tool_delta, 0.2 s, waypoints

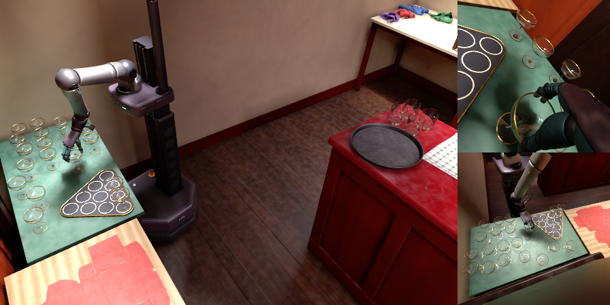R -835 1350 1514, 0 100 0, -57 0 -82, 79, tips 14 14 128, 24 108 122, 5 108 124, -10 41 57, -21 40 52. Base. Camera 1483, 0 66 75, 100 0 0

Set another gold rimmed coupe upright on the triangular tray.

R551524466500500480485t503544493i498479504m501480502r500500500l501500500 B500500500
